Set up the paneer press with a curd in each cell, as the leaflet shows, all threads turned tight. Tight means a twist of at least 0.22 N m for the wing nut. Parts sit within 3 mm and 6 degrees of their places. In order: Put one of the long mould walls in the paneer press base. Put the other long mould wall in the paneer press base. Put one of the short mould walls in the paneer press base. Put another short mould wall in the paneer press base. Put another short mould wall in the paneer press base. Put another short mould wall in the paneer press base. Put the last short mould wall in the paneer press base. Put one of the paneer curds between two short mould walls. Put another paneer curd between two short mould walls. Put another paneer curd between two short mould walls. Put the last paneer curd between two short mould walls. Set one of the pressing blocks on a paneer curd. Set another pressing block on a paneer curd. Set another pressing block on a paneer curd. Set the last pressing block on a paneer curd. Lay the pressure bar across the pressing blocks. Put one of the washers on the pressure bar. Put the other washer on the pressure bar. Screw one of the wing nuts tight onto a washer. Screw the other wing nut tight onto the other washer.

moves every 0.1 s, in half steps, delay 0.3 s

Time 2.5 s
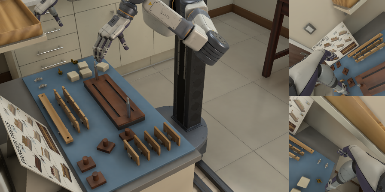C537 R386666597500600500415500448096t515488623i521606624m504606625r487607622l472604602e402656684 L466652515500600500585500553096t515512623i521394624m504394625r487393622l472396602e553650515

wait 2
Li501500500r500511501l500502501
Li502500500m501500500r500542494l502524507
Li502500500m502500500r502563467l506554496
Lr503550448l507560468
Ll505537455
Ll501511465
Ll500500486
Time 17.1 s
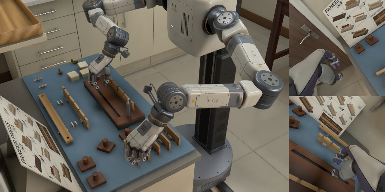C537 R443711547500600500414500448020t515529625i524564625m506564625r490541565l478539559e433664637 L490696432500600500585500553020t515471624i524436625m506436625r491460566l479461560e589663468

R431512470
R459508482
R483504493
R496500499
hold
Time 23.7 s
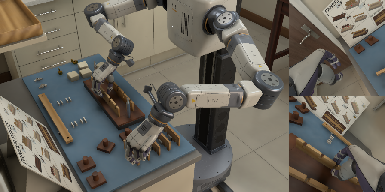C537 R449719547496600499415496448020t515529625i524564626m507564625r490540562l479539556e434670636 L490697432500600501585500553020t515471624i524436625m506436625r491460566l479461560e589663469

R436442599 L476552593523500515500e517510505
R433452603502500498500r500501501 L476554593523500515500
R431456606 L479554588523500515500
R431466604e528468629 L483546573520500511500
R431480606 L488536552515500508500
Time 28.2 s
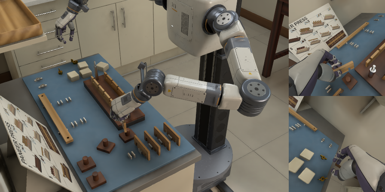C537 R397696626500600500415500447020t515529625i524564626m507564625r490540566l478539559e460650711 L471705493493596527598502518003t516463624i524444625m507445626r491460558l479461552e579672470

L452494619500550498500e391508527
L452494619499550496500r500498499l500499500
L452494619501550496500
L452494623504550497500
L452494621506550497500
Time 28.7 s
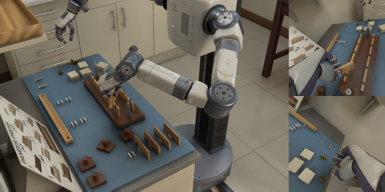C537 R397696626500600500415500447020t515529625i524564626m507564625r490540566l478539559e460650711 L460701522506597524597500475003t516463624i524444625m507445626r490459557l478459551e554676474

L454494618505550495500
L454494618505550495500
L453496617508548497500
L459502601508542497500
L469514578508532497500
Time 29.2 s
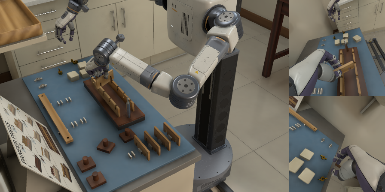C537 R397696626500600500415500447020t515529625i524564626m507564625r490540566l478539559e460650711 L449699552520596520577498436003t516463624i524444625m507445626r490457556l478458551e525676488

L483526547504518497500e469500545
L493538519502508500500
L499532504
L500520498
hold
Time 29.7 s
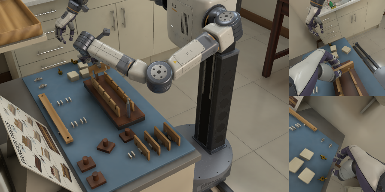C537 R397697627500600500415500447020t515529625i524564626m507564625r490540566l478539559e460650711 L440702575529594518552500415003t516463624i524444625m507445626r490457556l478458551e507675508

hold
hold
L500504500509504507500
L500508500518508513500
L500518498525506516500
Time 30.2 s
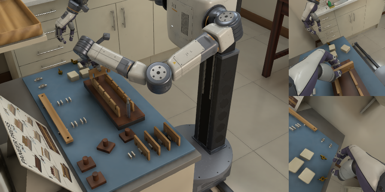C537 R397696626500600500415500447020t515529625i524564626m507564625r490540566l478539559e460650711 L440706575529594517551500414003t516463624i524444625m507445626r490457556l478458551e507677509

L502526498523502515500
L502532498515500508500
L502528500
L500520500
L502514498
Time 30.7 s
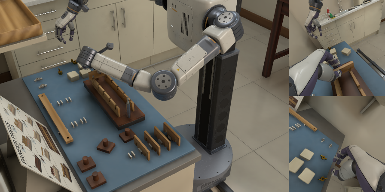C537 R397696626500600500415500447020t515529625i524564626m507564625r490540566l478539559e460650711 L440710575520593531547519414003t516463624i524444625m507445626r490457556l478458551e512685508

L501510496
L501510496496500499500
L500512500487500492500
L497516507480500487500
L495522507480500489500
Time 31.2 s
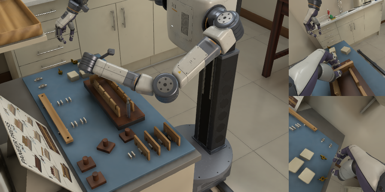C537 R397696626500600500415500447020t515529625i524564626m507564625r490540566l478539559e460650711 L440714575520593532547520414003t516463624i524444625m507445626r490457556l478458551e513688508

L497524505485500492500
L498516502491500495500
L500506500
hold
hold
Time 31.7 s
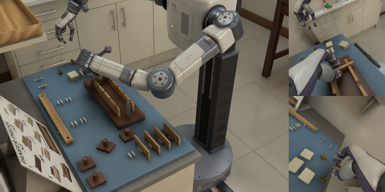C537 R397696626500600500415500447020t515529625i524564626m507564625r490540566l478539559e460650711 L440719575528594519548504412003t516463624i524444625m507445626r490457556l478458551e510685511

Lt500492498i500504499m499506498
L500500500t500497499i500501499m500502499
Lt500501500i500499500m500499500
Lt500503500i500497500m500496500
Lt500504500i500495500m500495500
hold
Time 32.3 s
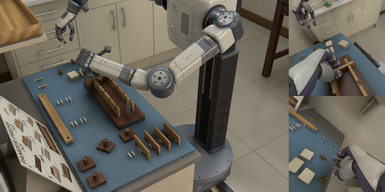C537 R397696626500600500415500447020t515529625i524564626m507564625r490540566l478539559e460650711 L440719575528594519548503412004t516463625i524444625m506445626r490457556l478458551e509684511

Li500498500m500497500r500500503l501502502
L500484500r500501504l500501503
L500458500
L502424498m500500499r500500503l500500502e489460483
L505398491498496500500r500500503
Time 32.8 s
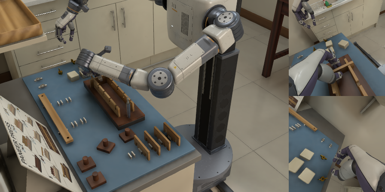C537 R397696626500600500415500447020t515529625i524564626m507564625r490540566l478539559e460650711 L440719575528594519548503412014t515468625i524439625m507439626r490457557l478459552e509684511

L515402467494486499500t500503500i500497500m500497500l501502503
L534430434488470500500m500497500r500500502l501502503
L550466403484458500500r500500502l501501503
L556488390484452500500
L559496386484450500500r500501501l500500502
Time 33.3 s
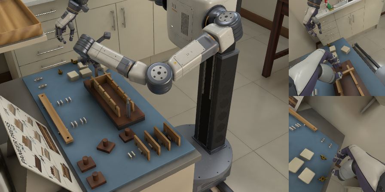C537 R397696626500600500415500447020t515529625i524564626m507564625r490540566l478539559e460650711 L441701573527595518551502414015t515468625i524438625m507438625r490458562l478460555e508676506

L558498388484450500500r500501501e599482418
L558498390484450500500
L558498388484450500500r500501501
R500500500 L558500390484450502500
L558498388484448502500
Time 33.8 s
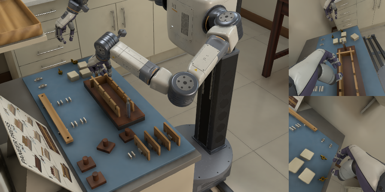C537 R397696626500600500415500447020t515529625i524564626m507564625r490540566l478539559e460650711 L454697547520597514581492442020t515471625i524436625m507436625r490459565l479461559e529673484

L556502390486450504500r500500501
L556510390488450504500
L556524392488450504500
L555542394490452504500
L551554401491454505500
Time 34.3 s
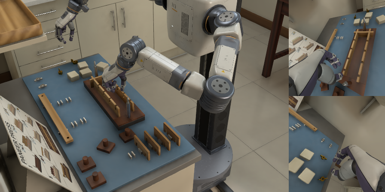C537 R397696626500600500415500447020t515529625i524564626m507564625r490540566l478539559e460650711 L468696519512599508598489484020t515471625i524436625m507436625r490460566l479461559e555668471

L551560399491454505500
L550558405491456505500e582492504
L548556408493458505500e572488505
L540546421495464505500e556490506
L529536441497472505500e537496506
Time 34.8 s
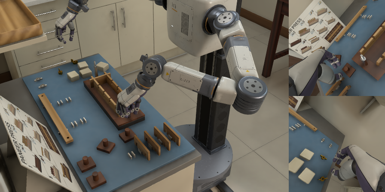C537 R397696626500600500415500447020t515529625i524564626m507564625r490540566l478539559e460650711 L481707492505600504596494526020t515471625i524436625m507436625r490460566l479461560e580668469

L517522465496484503500e521496503
L506510487498492502500
L502502498
hold
hold
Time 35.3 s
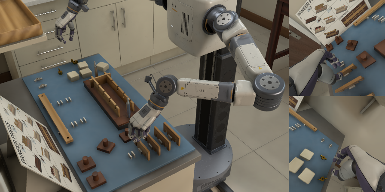C537 R397696626500600500415500447020t515529625i524564626m507564625r490540566l478539559e460650711 L490717474500600500586500551020t515471625i524436625m507436625r490460566l479461560e593666470

L500514500
L500530502
L500540502
L498538500t500494500i500505500m500505500
L500530500
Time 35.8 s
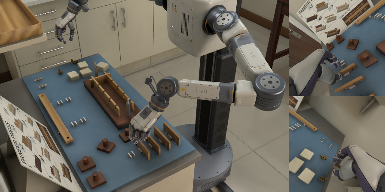C537 R397696626500600500415500447020t515529625i524564626m507564625r490540566l478539559e460651711 L490719474500600500585500553020t515471625i524436625m507436625r490460566l479461560e593666470

L500518500t500494500i500505500m500505500
L500508500t500495500i500505500m500505500
Lt499495500i500505500m500505500
Lt499495500i500506500m500505500
Lt500496498i499502499m500501499
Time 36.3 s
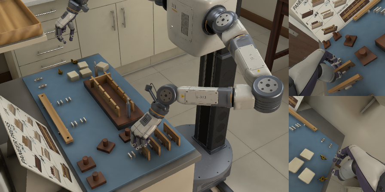C537 R397696626500600500415500447020t515529625i524564626m507564625r490540566l478539559e460651711 L490726474500600500585500553008t516465625i524441625m507441625r490460566l479461560e593668470

Lt501491496i499503498m499502498r500500498l500499499
Lt502487495i498504498m499504497r500500497l501500497
Li499505498l501500497
Lm500505498r500500497l501499497
Li499506498r500500497l501500497
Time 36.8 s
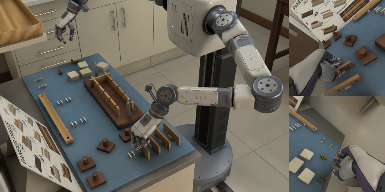C537 R397696626500600500415500447020t515529625i524564626m507564625r490540566l478539559e460651711 L490726474500600500585500553004t515463624i524443625m506443625r490460565l479461559e593669470

L500484500r500500497l500500498
L500454502r500500497l500500498
L492424515500508500500
L480406542500522500500r500499497l500499498
L467398564500534500500
